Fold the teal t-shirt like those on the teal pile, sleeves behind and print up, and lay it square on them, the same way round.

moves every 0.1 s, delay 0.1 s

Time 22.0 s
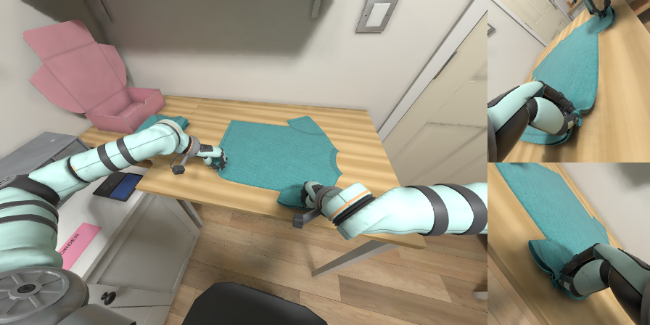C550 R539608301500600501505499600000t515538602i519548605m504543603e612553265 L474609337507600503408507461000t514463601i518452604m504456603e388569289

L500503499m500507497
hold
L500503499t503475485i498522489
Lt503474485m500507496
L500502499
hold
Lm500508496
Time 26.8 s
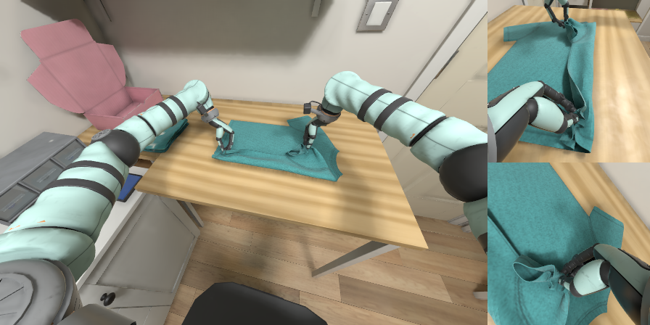C550 R552603352487587452502548587000t515538602i519548605m504543603e583552282 L478605354489574434411462473000t514462603i517452606m502459603e427562313

R501500499500500500500
hold
hold
hold
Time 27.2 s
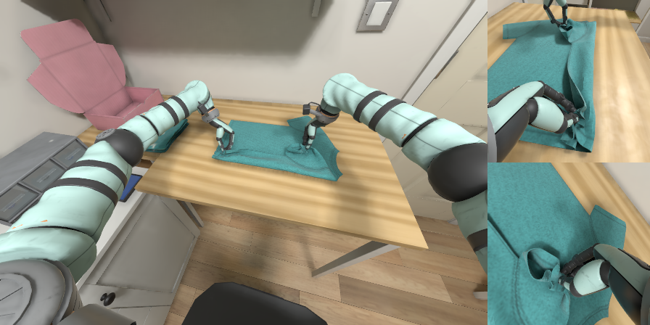C550 R552604353487587452502549587000t515538602i519548605m504543603e582552282 L478605354488574434411462473000t514462603i517452606m502459603e427562314

hold
L501497497
R501498497
hold
hold
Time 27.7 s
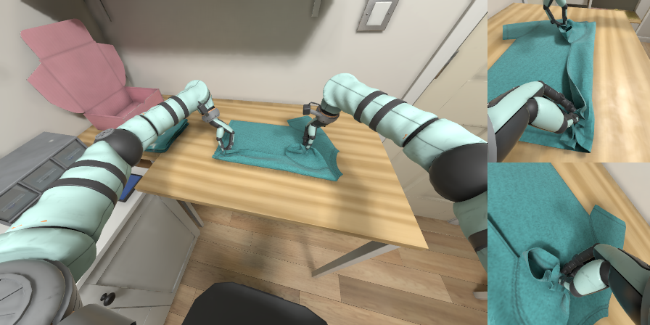C550 R552603352487587452502549587000t515538602i519548605m504543603e583552282 L478605353488574434411462473000t514462603i517452606m502459603e427562313

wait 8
Rt502525485i497479489 Lt503473484i499524488m502506497
Rt501515493i498486494m499498499 L500498499t502483492i499516493m502502499
Rt499498500i498497499m499505501 Lt500501499i500503498m501494501
Rt498491502i499502500m499507502 L501498500t499507502i501500500m501493502
Rt498487503i499506500m500510502 Lt499513502i503495500m500488502
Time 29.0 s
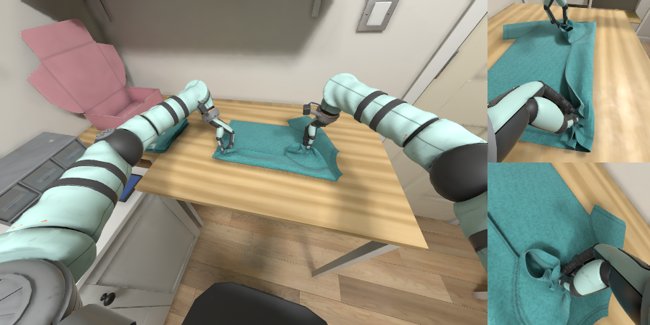C550 R552604352487587452502549587000t514535602i518548605m503547604e582552282 L478605354488574434411462474000t514465603i517452605m503454604e427562314

Ri500504500 L501498500t499511502i502496500m500494502
R500498499501500500500t499491501i500506500m500506500 L502498500502500500500t500510501i501493500m500493501
R500498500502500500500t500498500i500502500m500502500 L502498500503500500500t500502500i500498500m500499500
R500498501503500499500t500496500i500505501m500504500 L502498500504500499500t500504500i499495500m500495500
